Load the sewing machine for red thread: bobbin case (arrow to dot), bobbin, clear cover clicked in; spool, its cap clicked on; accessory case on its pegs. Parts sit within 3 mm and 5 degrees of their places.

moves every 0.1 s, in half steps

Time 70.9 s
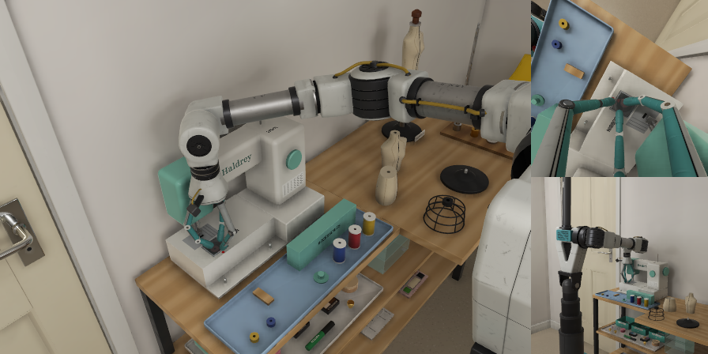C537 R460690444500600501429499570018t500484697i513507697m487507697e547606458

Rt500493502i507504503m493504503
Rt500494502
hold
hold
R502500496
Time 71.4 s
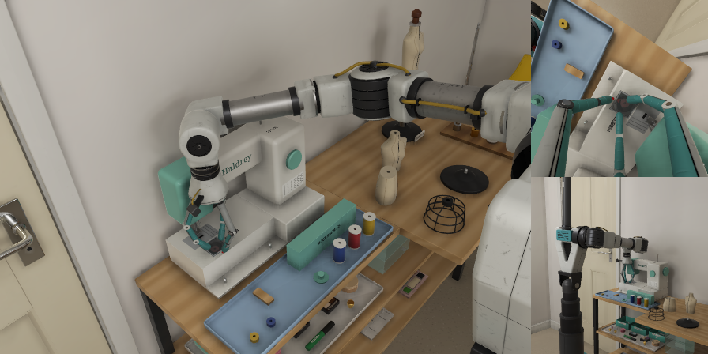C537 R459690444500600501429499570032t500477700i519511700m481511700e547606458

R502504496
R502508496498500502500
R502510498
R502510498
R502510498500500500500
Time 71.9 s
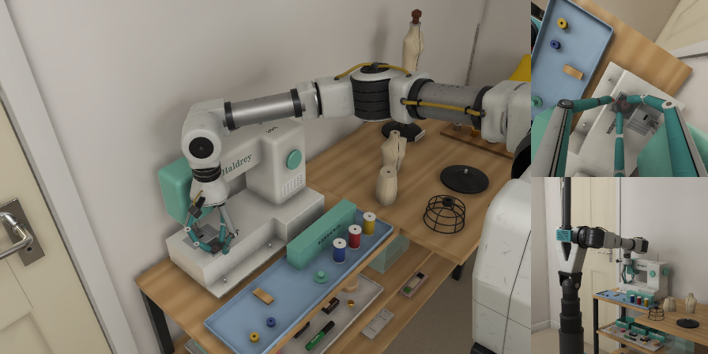C537 R460691443499600500429499570032t500477700i519511700m481511699e548607458

R502512496m499501500
R500516496
R502520498
R502524498
R502528498i502501501
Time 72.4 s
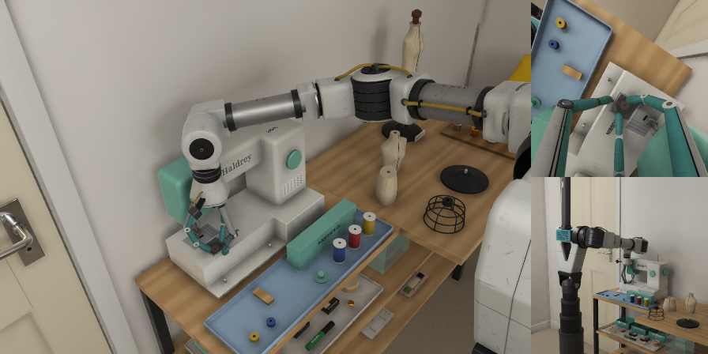C537 R459692443498600500429498571032t500477700i519511698m480510698e548607458

R502530498m500502502
R502498498
hold
R500498498i502502502m500503503
hold
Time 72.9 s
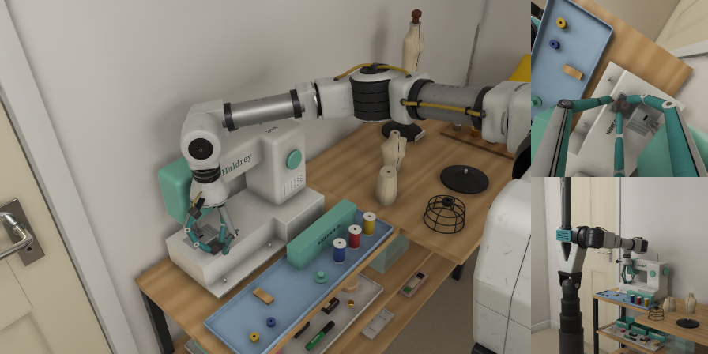C537 R459692443499600500429499570032t500477700i520511699m481510699e547607458

hold
Ri501501501
R504496496m499504501
R506484494i501501500
R519476481m499504500
R538472460i500499499m499500499
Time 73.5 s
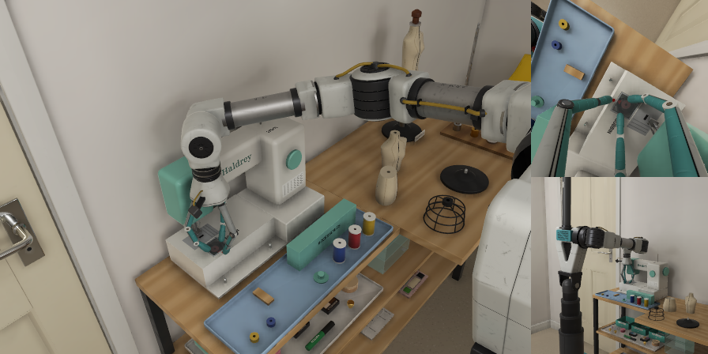C537 R460691443499600500429499570035t500477700i521513700m480514701e548606459

R566474445i499499499m500498499
R591478442
R616482463500502498500t500495500i504502500m496501500
R638488496500504498500t500494500i505503500m495502500
R651494529500506498500
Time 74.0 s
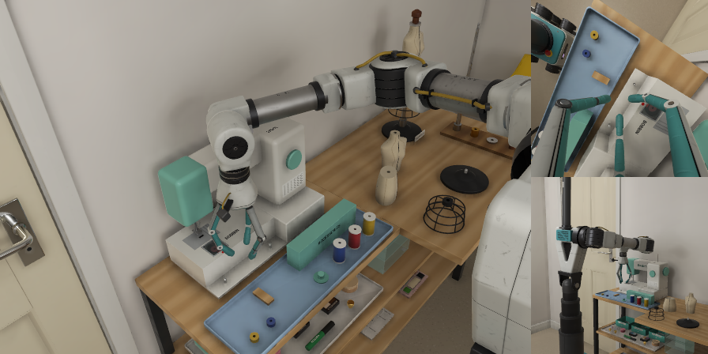C537 R478686435499600501430499571041t500473700i523514700m476514700e561605468

R660498551498508498500
R665500561498510498500
R665500563498510498500
R665500563500510496500
R663500563500510496500
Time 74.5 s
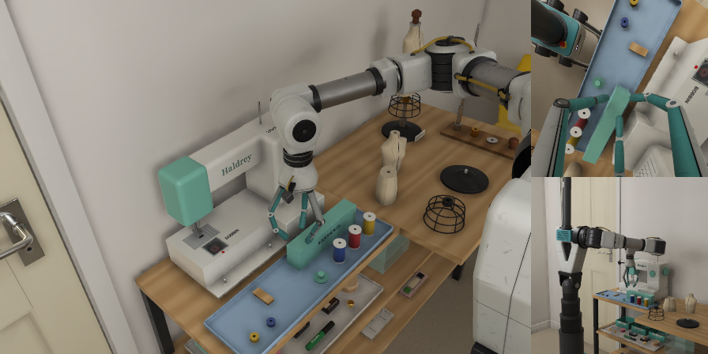C537 R506686445498600500433499575045t500471700i525515699m475515700e593603479

R659500561500510496500
R651500557500508498500
R628504548500506498500
R598508536500504498500
R561518521500504498500
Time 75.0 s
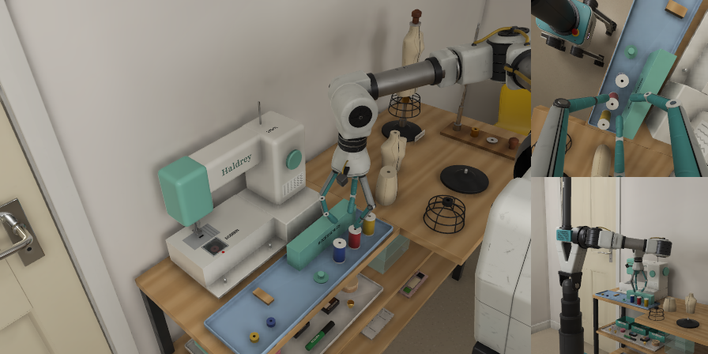C537 R538687458499600500438500578045t500471700i525515699m475515700e623601480

R530528509
R512528501
R502522498
hold
hold
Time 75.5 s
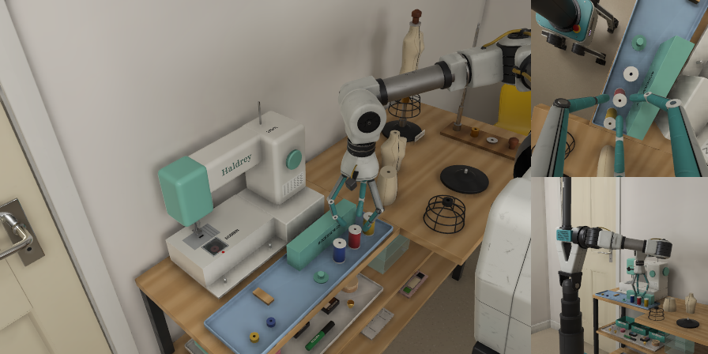C537 R542692459500600500439500579045t500471700i525515699m475515700e626602479

R500500498
hold
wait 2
R500508496
R500520496
R500532496
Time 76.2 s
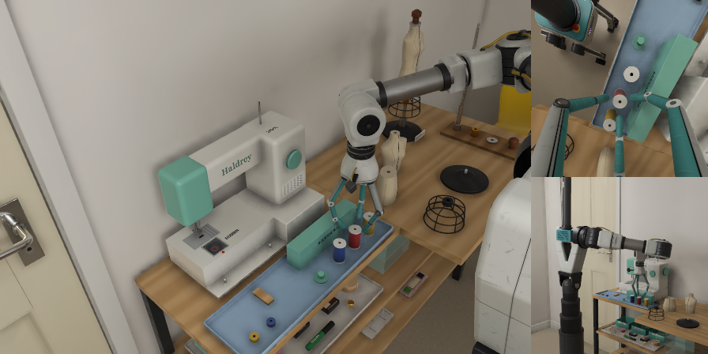C537 R542694459500600500439500579045t500471700i525515699m475515700e626603479

R498538496
R498532498
R500524498
R500512498
hold
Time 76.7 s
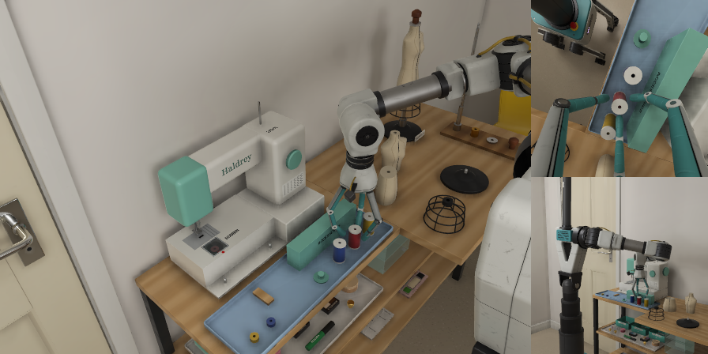C537 R541700459500600500439500579045t500471700i525515699m475515700e625605479

hold
Rt500503500i498499500m503498500
Rt500509500i493496500m508495500
Rt500513500i490494500m511494500
Rt500511500i490494500m510494500
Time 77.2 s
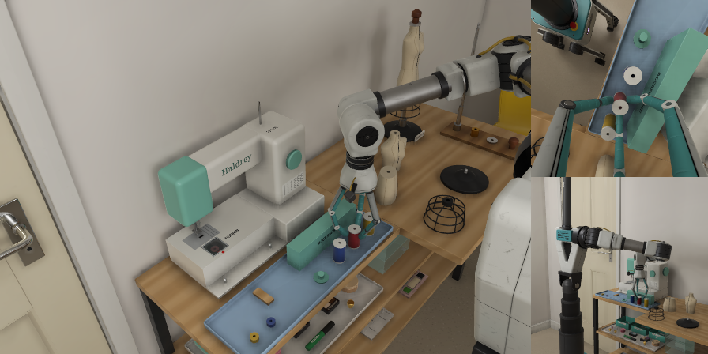C537 R541700459500600500439500579029t500480700i519511700m482510700e625605479

Ri496497500m506497500
Rt500504498i495497498m506496497
Rt500508497i490494496m512493495
Rt500511495i485492494m516490493
Rm515491494
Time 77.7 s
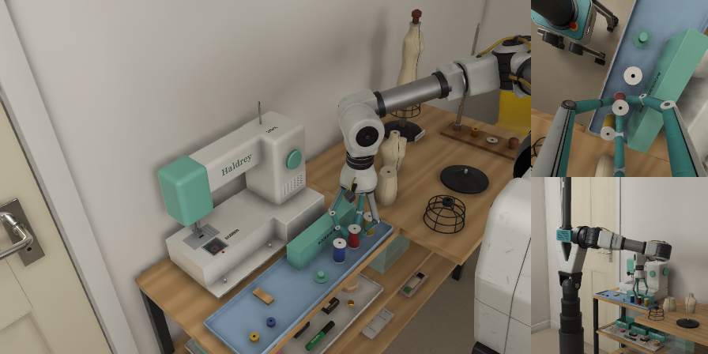C537 R541700459500600500439500579024t500483699i517510699m484510700e625605479

hold
Rt500510497
hold
hold
R500484498e506488502
R500470498
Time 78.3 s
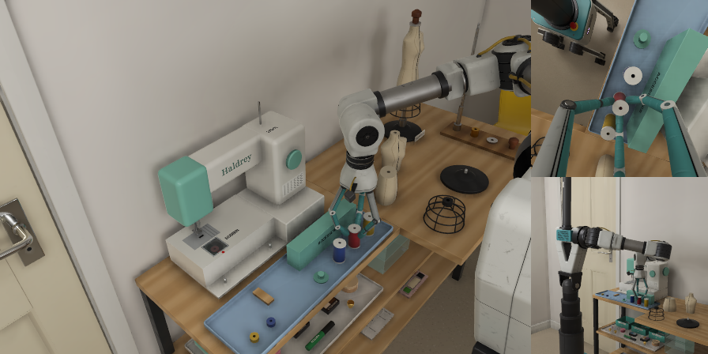C537 R541699459500600500439500579024t500483699i517510699m484510700e625605479

R500444498
R500422498
R488392505
R476372511
R459354520
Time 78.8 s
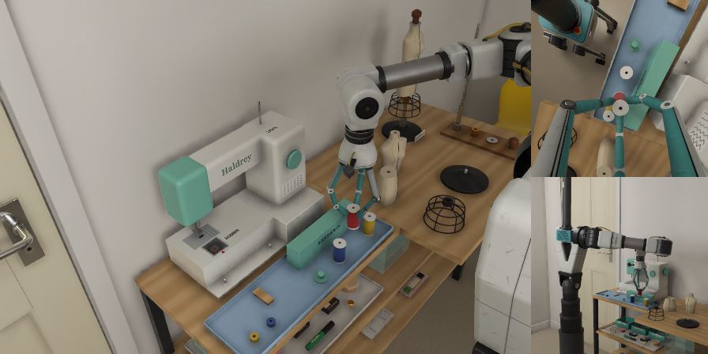C537 R539681461500600500439500579024t500483699i517510699m484510700e626599480

R447348524e462450510
R441344529502500500500e454444510
R439342531i485494495e448440508
R439342531502500502500
R439340531
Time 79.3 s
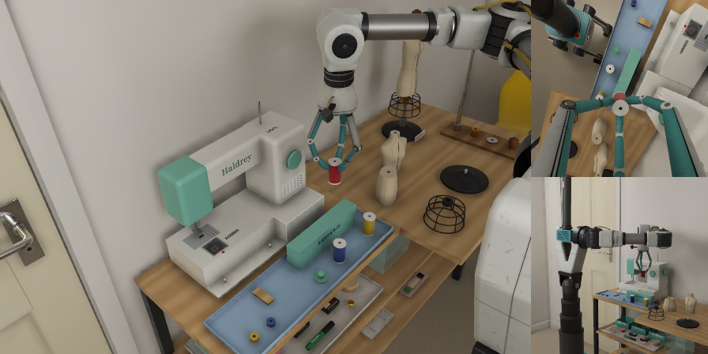C537 R529654467500600501439499579024t500483699i516510699m483510700e616588481

R439342531
R437342531502500500500
R434348537
R426356545504500502500e425414485
R413380564e415416480
